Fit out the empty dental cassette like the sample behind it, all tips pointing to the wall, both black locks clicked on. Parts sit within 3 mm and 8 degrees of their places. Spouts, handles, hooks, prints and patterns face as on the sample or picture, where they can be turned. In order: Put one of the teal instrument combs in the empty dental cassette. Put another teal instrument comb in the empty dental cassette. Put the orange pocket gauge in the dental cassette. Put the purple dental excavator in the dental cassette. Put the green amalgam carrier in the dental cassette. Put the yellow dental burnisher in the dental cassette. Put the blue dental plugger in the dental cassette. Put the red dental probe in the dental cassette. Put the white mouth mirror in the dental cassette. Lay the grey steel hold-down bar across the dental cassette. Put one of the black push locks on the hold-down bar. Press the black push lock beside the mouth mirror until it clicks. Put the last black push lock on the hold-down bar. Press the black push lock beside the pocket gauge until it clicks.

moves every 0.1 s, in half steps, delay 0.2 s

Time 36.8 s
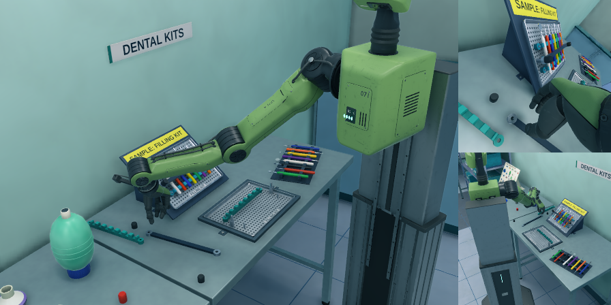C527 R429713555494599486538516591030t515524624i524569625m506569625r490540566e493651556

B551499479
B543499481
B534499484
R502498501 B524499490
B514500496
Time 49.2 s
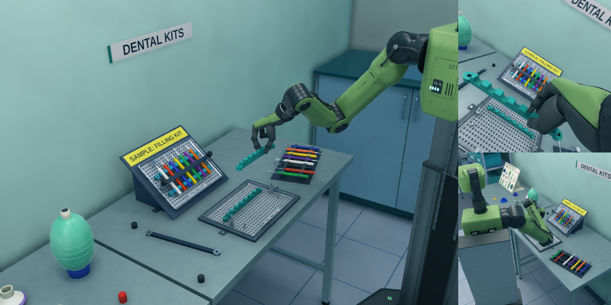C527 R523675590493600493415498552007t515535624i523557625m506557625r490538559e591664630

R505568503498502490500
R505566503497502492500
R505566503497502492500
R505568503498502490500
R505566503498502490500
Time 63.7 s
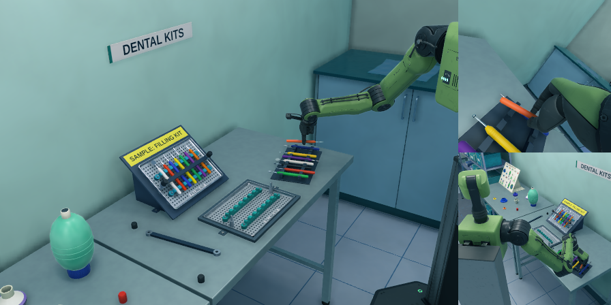C527 R573713695497600508509492599000t515536625i517557625m506544563r490543556e646661678

R506496529513448506500
R506498529511446505500
R507502532511446505500
R509502533508446502500
R509502533506446501500
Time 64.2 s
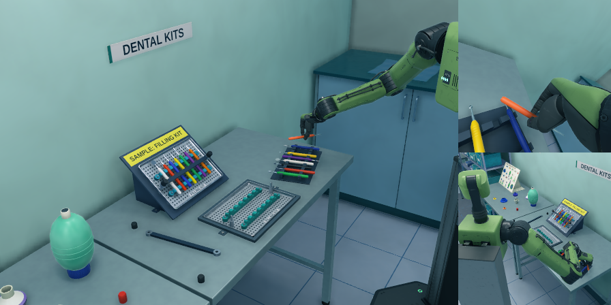C527 R574712703486598515462481591001t515536625i516557625m506545562r490543556e659648694

R509502533503448497500
R509504533501448494500
R510504531501448489500
R511502529498450486500
R511502529497454483500
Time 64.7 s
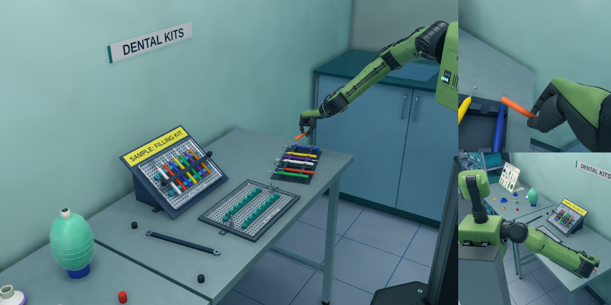C527 R577713712484598511423481561001t515536625i516557625m506545562r490543556e660625707

R511502529495456482500
R512502532495458482500
R515500533493460481500
R524498535490464484500
R529496533489466486500
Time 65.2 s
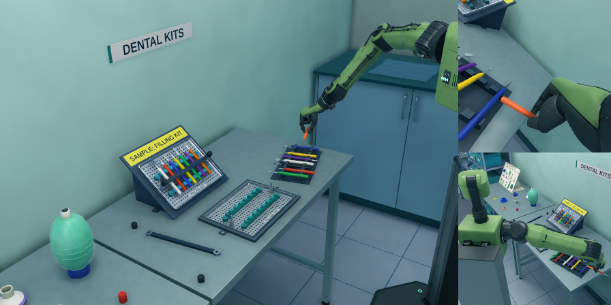C527 R580714720498600503404497526001t515536625i516557625m506545562r490543556e651609709

R537494535487468490500
R542490537488470492500
R551488539486472496500
R552482539487474499500
R548482535490478502500
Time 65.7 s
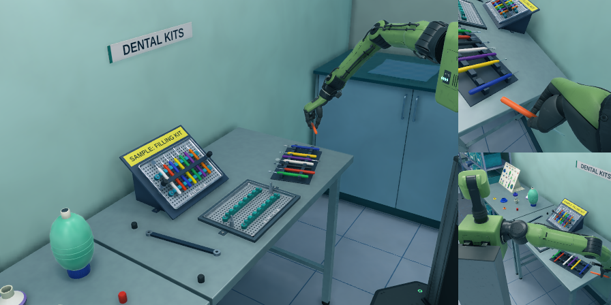C527 R591712730507599493400507498001t515536625i516557625m506545562r490543556e651609710

R540484527494482504500
R527488517497488503500
R512492508
hold
hold
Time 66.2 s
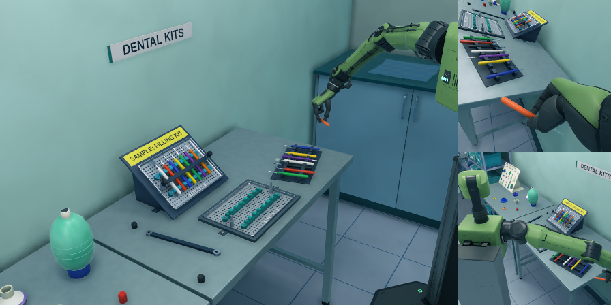C527 R599709737506599488402504483001t515536625i516557625m506545562r490543556e654611710

R501500498
B500500503
B501500510
B501500521
R497498497500500500500 B502500532
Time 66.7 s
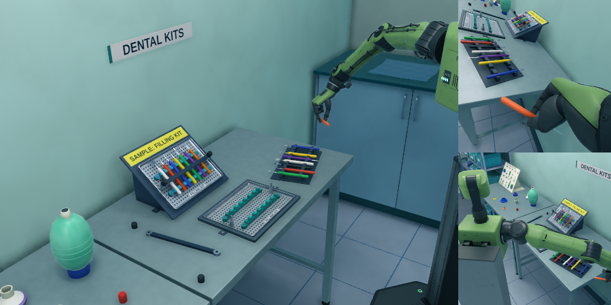C527 R598709736507599488402505482001t515536625i516557625m506545562r490543556e653611709

R495498496 B502500543
B503500552
B503500560
R499500497t503513496 B504500567
B504500573
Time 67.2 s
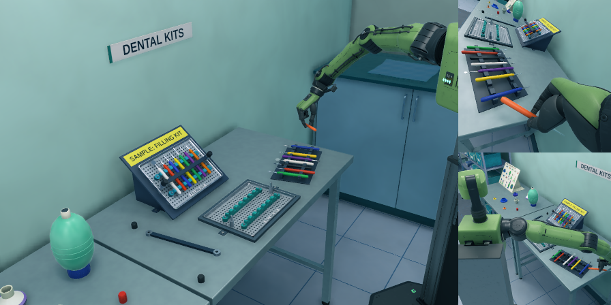C527 R574709717509599489406505467001t515536625i516557625m506545562r490543556e633611701

R499498497 B505500578
B505500581
B505500582
B504500582
B504500580
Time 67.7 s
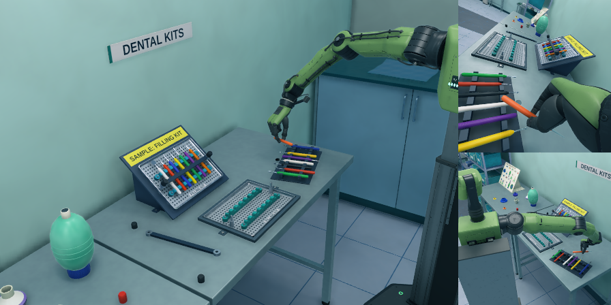C527 R541709677511599492419505441001t516535625i516557625m506545562r490543556e602611678

B504500577
B505500573
B504500566
B504500558
B503500550
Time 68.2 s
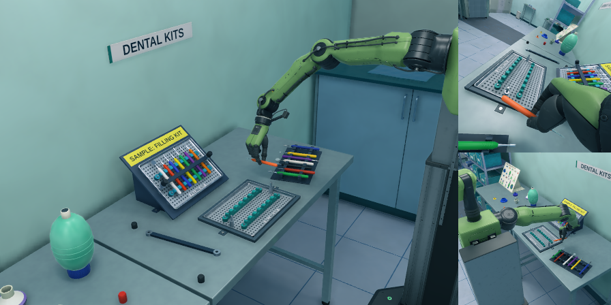C527 R521709631513599496438505422001t516535625i516557625m506545562r490543556e580611649

R503500503 B502500541
B501500531
B501500519
R501498503 B501500508
R500498504
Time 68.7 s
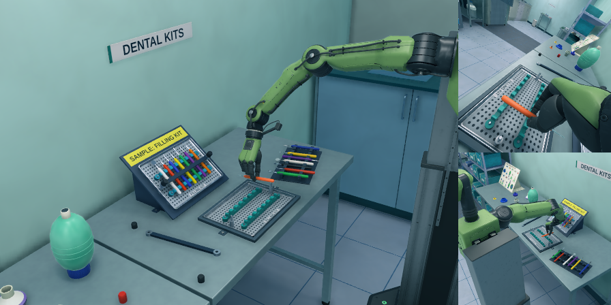C527 R516709607513599498449505414001t516535625i516557625m506545562r490543556e572611632

hold
hold
Rt501513496
R501500498
hold
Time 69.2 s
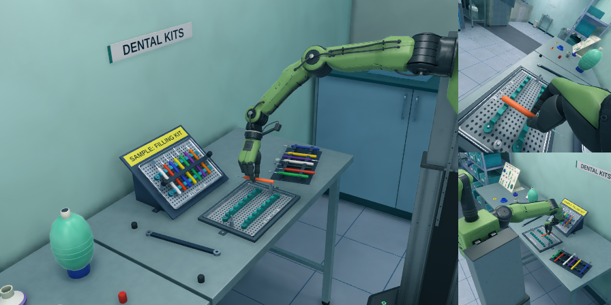C527 R516709607514599497450505414001t516535625i516557625m506545562r490543556e572611632

hold
hold
R508510502507502499500
R517522501513506500500
R525534503518508499500
R529540504519510502500
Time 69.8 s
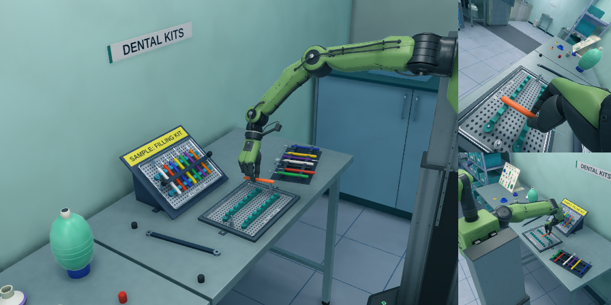C527 R517710607514599501449508415001t515536625i516557625m506545562r490543556e572610632

R524540505509508509500
R514534502498506514500
R507528503490504513500
R503522503488502512500
R502518501489500510500
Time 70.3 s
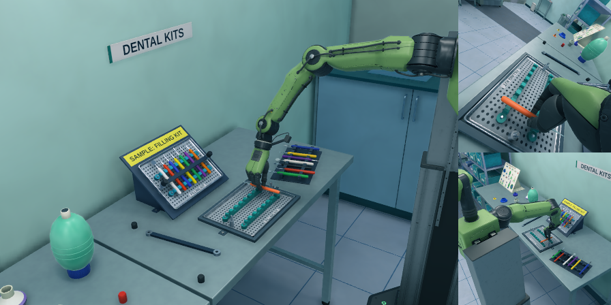C527 R523720608508599507442510419001t515536625i516557625m506545562r490543556e575614636

R503514499492500507500
R502508501
hold
hold
Rt501510497i501492497
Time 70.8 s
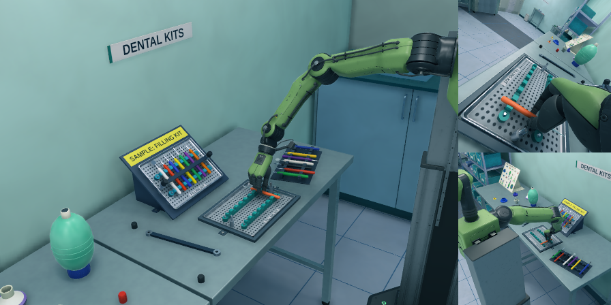C527 R523724608502600500441501419000t515536625i516557625m506545562r490543556e579620639

Rt500503499i500497499
Rt500499500i500501500
Rt500498500i500502500
Rt500497500i500503500
Rt500497500
Rt500497500m500500501
Rt500499500m500500502r500498505
Rm500499507r500497506
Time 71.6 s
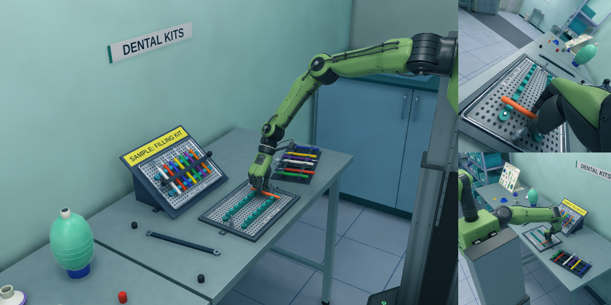C527 R523724609502600500441501419007t515531625i516561625m506545563r490543556e579620639

Rm500499505r500498508
Rm500499507
Rm500500505r500500504
Rm500500505
hold
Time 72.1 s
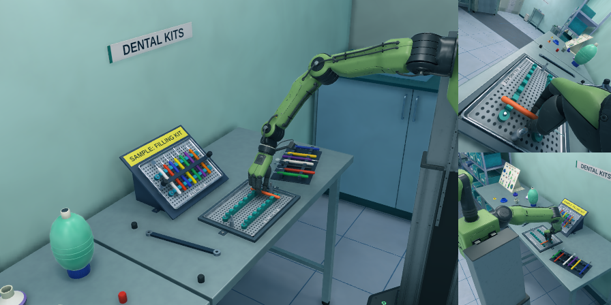C527 R523724609502600500441501419006t515531625i516561625m507543571r490540565e579620639

hold
hold
R498492499503498497500
R496482498508498493500
R495468497513498486500
R488460497513496482500
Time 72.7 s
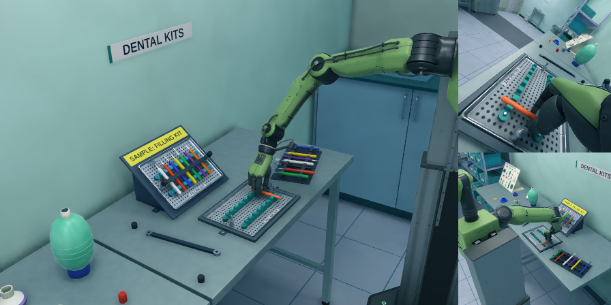C527 R522723609503600501442503419006t515531625i516561625m507544574r490540566e577617638

R477452498498494486500
R472450507479490493500
R494456532477480494500
R522466557481472493500
R548480573482468496500
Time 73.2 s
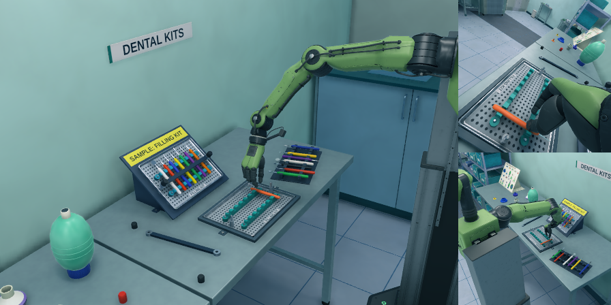C527 R518711609514599499448506415006t515531625i516561625m507544574r490540566e573612633

R564492582482466501500
R574500589482470505500
R574502589481476509500
R574506589482482511500
R574512584485488513500
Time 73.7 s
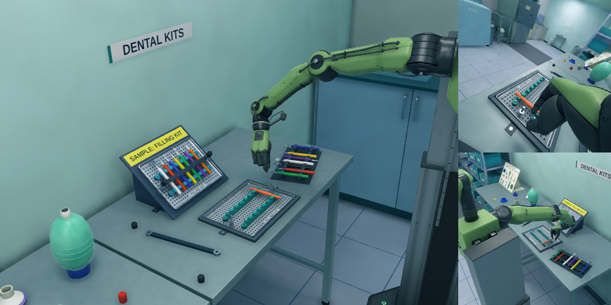C527 R532708630515598488473492404006t515531625i516561625m507544574r490540566e582621642

R573516582489494515500
R569516576492500514500
R557514559494502513500
R542510543498502510500
R523506522
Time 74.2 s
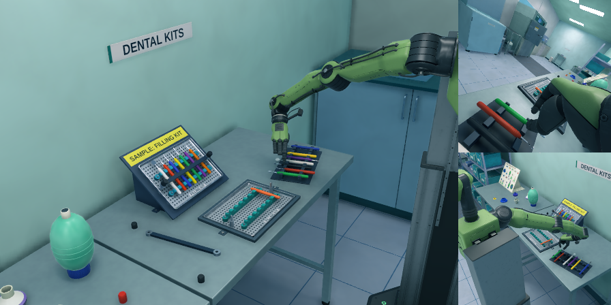C527 R550711651503597477482478404006t515531625i516561625m507544574r490540566e594632647

hold
R500500500
hold
B500500499
B500500489
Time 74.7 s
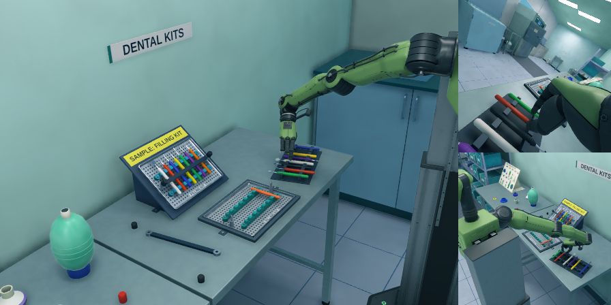C527 R554713655500597476482477404006t515531625i516561625m507544574r490540566e596634648

B499500472
B498500457
R503500503 B498500454
B499500465
B500500483
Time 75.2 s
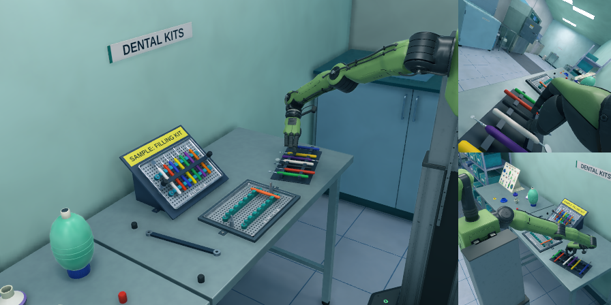C527 R562713669497597477472477407006t515531625i516561625m507544574r490540566e603634658

R496498494
hold
hold
hold
hold
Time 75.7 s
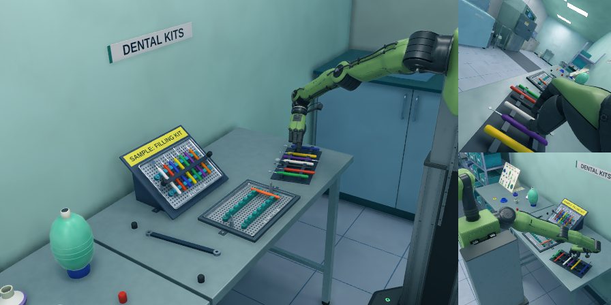C527 R564712673497597477470477408006t515531625i516561625m507544574r490540566e605634660

hold
hold
R501514498504502502500t500499500i499502500
R502530501507504503500
R502536501513504501500
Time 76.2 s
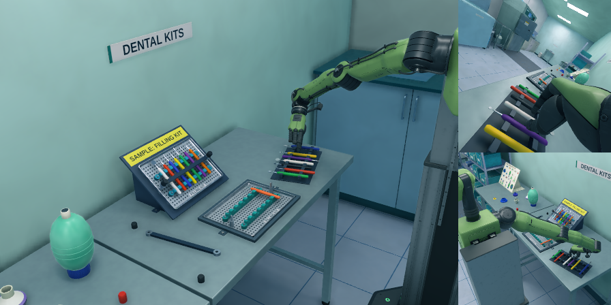C527 R564713673496597477469477408007t515531625i516562625m507544574r490540566e606634660

R500534500514502498500
R499530497514500498500
R499524497512500497500
R499516497510500498500
R500512500507500499500
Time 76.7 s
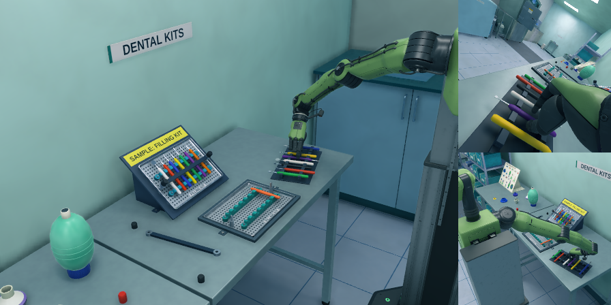C527 R565722673497599489467488406008t515530625i515563625m507544574r490540566e607631662

hold
hold
hold
Rt500507499i500495500
hold
Ri501494500
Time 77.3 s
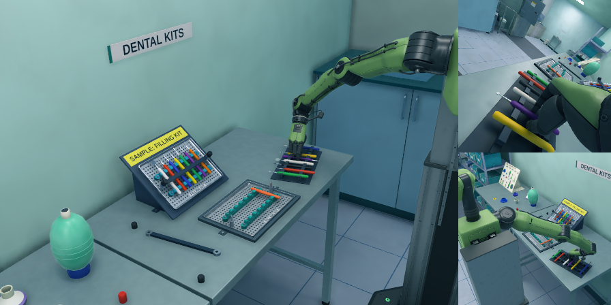C527 R565724673497600492467491406007t515531625i515562626m507544574r490540566e607630663

Rt500502500
Rt501503499i501495498
Rt501508498i501491497m500500497r500500498
Rt501511496i502489496r500500497
Rm500500497
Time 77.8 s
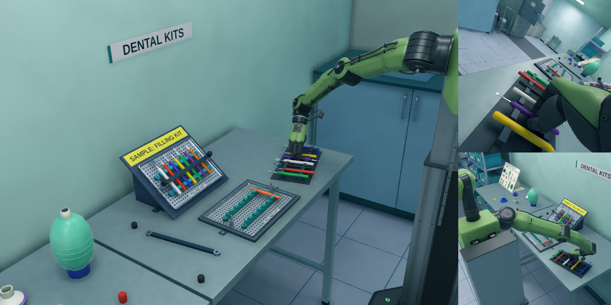C527 R565724673497600492467491406001t515535624i516558625m507544573r490540565e607630663

Rt501512496i502489496m500500497r500500497
Rm500500497r500500497
Rt501511497m500500497
Rm500500497r500500497
hold
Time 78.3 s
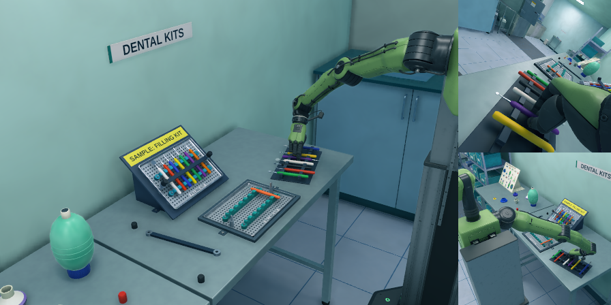C527 R565724673497600492467491406000t515536624i516558625m507544568r490540560e607630663

R500496500498500499500m500500497r500501497
R500490500496500500500
R499480502490500502500m500500497r500501498
R499470502485500504500
R484460492484500501500
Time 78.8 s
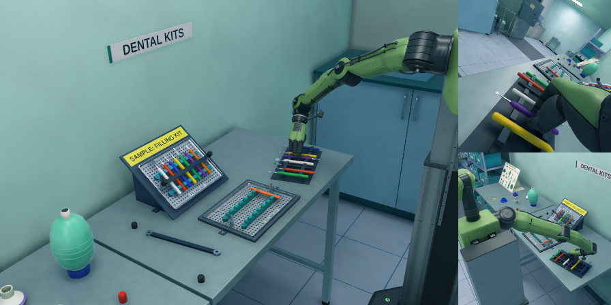C527 R564721673497599488467488406000t515536624i516558625m507544564r490541557e607631662

R457456478488500497500m500501499r500502499
R428462460497504492500
R412476447505508485500
R406488437513518482500
R406494437516528479500
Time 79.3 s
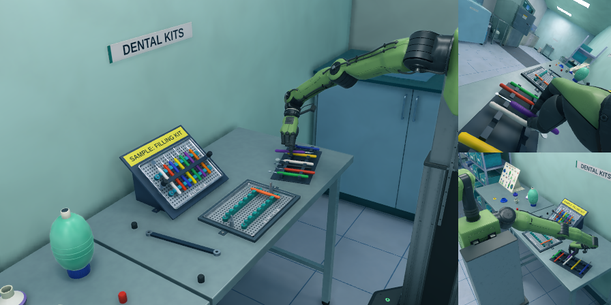C527 R551712666501598482464484408000t515536624i516558625m507545563r490544555e599628659

R409496439518536480500
R414496443517542482500
R417496446517548486500
R420498448516550490500
R427502449515552496500
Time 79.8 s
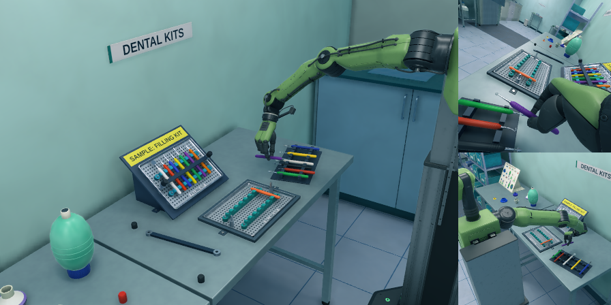C527 R529711650515599495434506425000t515536624i516558625m507545563r490544555e586616653

R434504448512550503500
R444506450508548510500
R455510453506544516500
R467512456506538520500
R475512458505534522500
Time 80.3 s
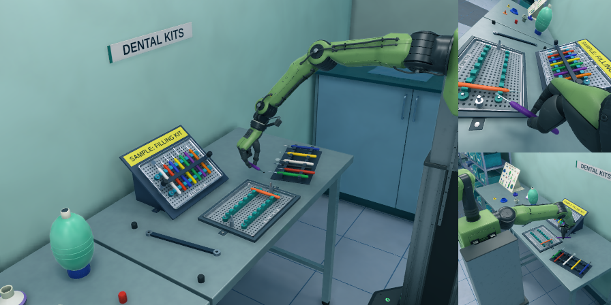C527 R513712637510599498408509461000t515536624i516558625m507545563r490544555e579610647

R482508459503534523500
R487504461502534525500
R493500464502532525500
R497496468502534525500
R500492467500536524500
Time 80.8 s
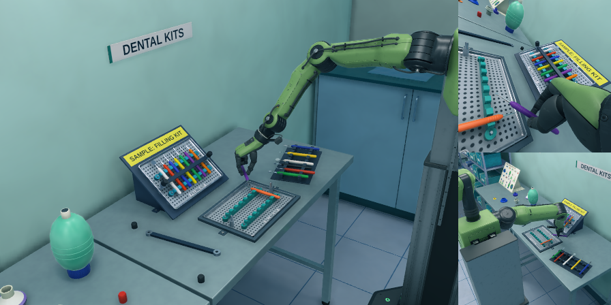C527 R507714626489599500401489491000t515536624i516558625m507545563r490544555e580613648

R502488468501536522500
R506486468500538520500
R508484468501542518500
R511482467500546515500
R512480468497548512500
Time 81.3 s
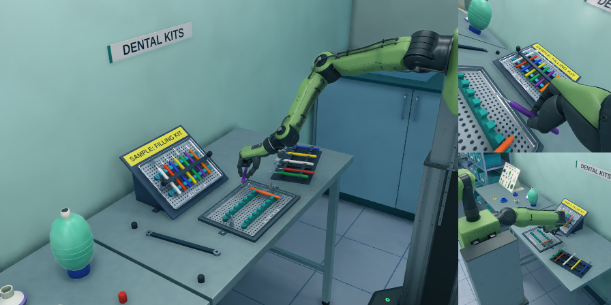C527 R508711618471596508408470525000t515536624i516558625m507545563r490544555e585625649

R516480470496550509500
R519482469494554504500
R519486467493556501500
R519488469492556498500
R516492470491554496500t502512496
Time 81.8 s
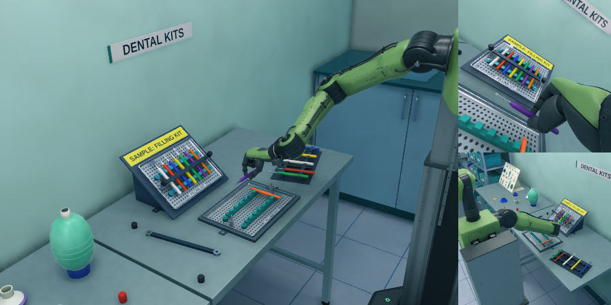C527 R512707609472594517431468565000t515536624i516558625m507545563r490544555e589644638

R514496469489554495500
R512500470489554495500
R509502471490554493500
R508504473491554491500
R508506473491554491500
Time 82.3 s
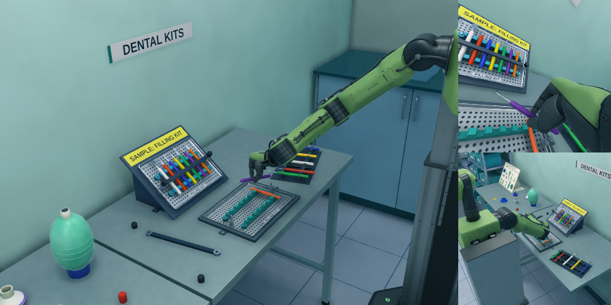C527 R516706601485597518471478593000t515536624i516558625m507545563r490544555e586654617

R512508475493552490500
R513508475496550489500
R517506477496544489500
R516502479499534493500
R513500486500522496500
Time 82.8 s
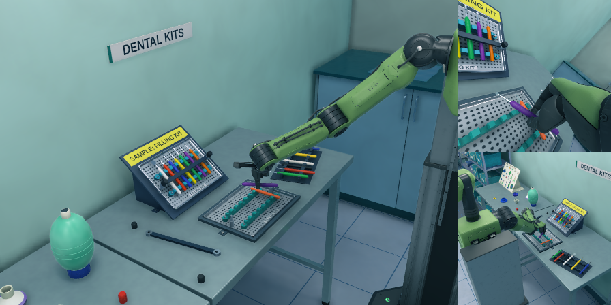C527 R520708594502599515514484598000t515536624i516558625m507545563r490544555e580651595

R507500494499510497500
hold
hold
R499500502500500500500 B501500501
B507500507
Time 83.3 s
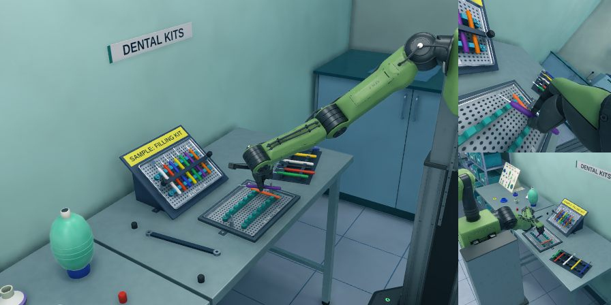C527 R522708592506599515524484596000t515536624i516558625m507545563r490544555e578649591

B519500519
R499500493 B534501534
B546502546
B555503555
B561503559
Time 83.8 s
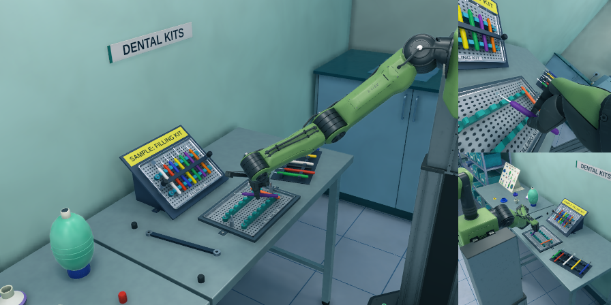C527 R515708567505599514515485598000t515536624i516558625m507545563r490544555e572649570

R504498500 B564503561
B561503559
B557503557
B548503548
B537502536
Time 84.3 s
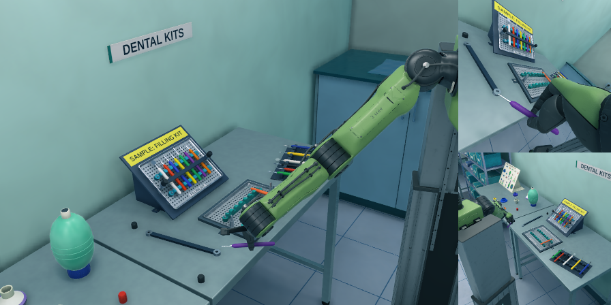C527 R510709500502599516494484599000t515536624i516558625m507545563r490544555e564649516

R501496507 B524501522
hold
R498496510 B501501495
B499501483
R499500502 B500501471
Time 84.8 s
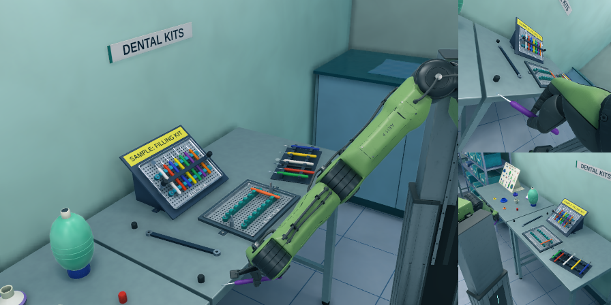C527 R511708478500599516487484598000t515536624i516558625m507545563r490544555e564649498

R499502497 B500501460
B500501450
B500501440
B500501432
R498500504 B500501427
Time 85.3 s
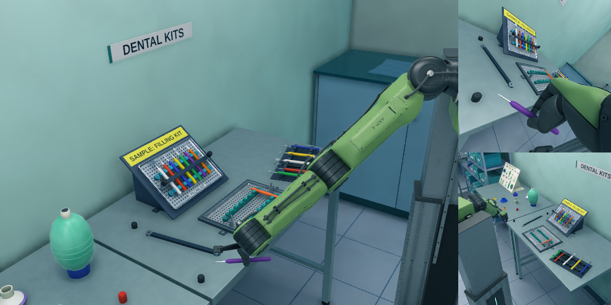C527 R504708504503599516502484599000t515536624i516558625m507545563r490544555e559649515

B501501423
B501501421
B500501419
R502498501 B500501421
B500501424
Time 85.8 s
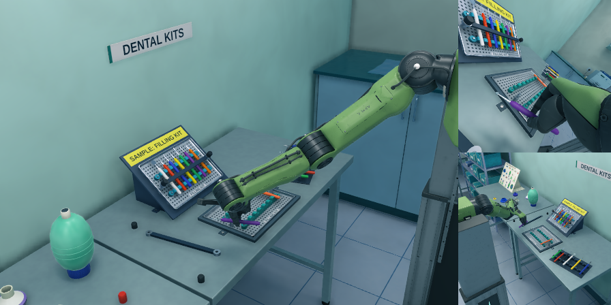C527 R501709552507599514530484594000t515536624i516558625m507545563r490544555e558649546

B501501430
B501501437
B501501445
R502500496 B500501454
B500501465
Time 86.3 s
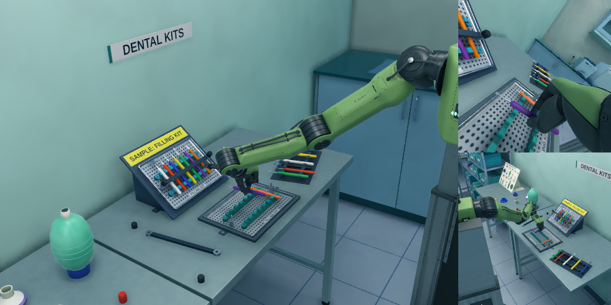C527 R511708593511599512552484584000t515536624i516558625m507545563r490544555e564649574

R501498498 B501501478
R500498496 B501501490
hold
hold
hold
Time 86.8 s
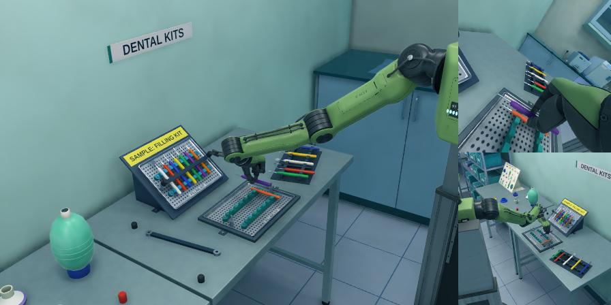C527 R515708604511599511558484580000t515536624i516558625m507545563r490544555e567649581

hold
R506514496 B500500500
R513530491502498501500
R519542487503496503500
R521546488
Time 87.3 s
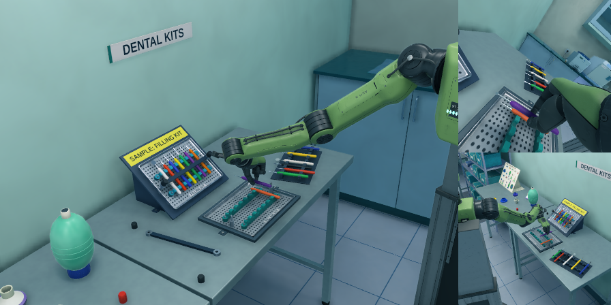C527 R517711603511599512558484580000t515536624i516558625m507545563r490544555e568650580

R515546491498498504500
R505540498
R500530500497500503500
R498520499
R500510500
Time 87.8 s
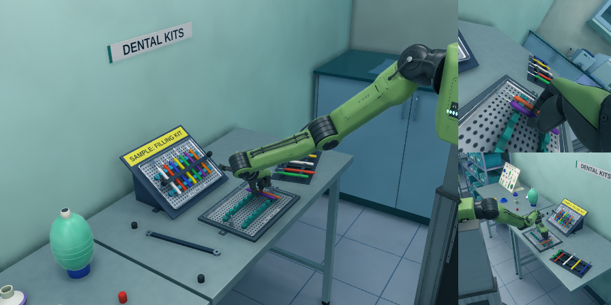C527 R520722602508599511557486581000t515536624i516558625m507545563r490544555e571654578

hold
hold
Rt502509497i501492498
Rt500503499i500497499
R500498500t500499500i500501500
Rt500498500i500502500
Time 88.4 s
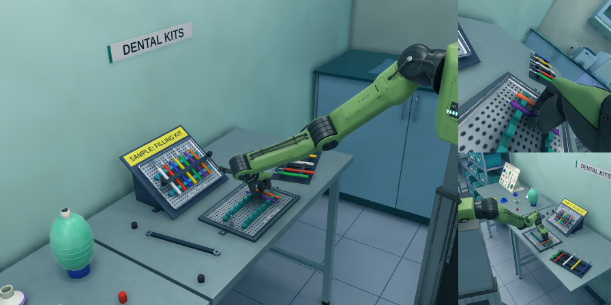C527 R520724602508599511557487581000t516536624i516558626m507545563r490544555e571654578

R500496500t500497500i500502500
R500494500
R500494500
R501496498i500501500m500499505r500498504
Rm500499504r500497506
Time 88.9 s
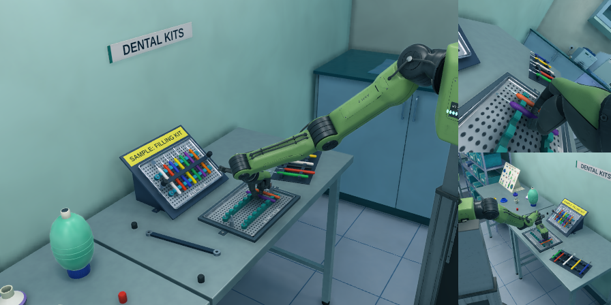C527 R520723602508599511557486581005t515533624i516561626m507545563r490544555e571654578

R500498500500500500500m500499508r500498507
Rm499500505r500499506
Rt500499500r500499505
R501498498m500500502
R501488498501500498500m500500502
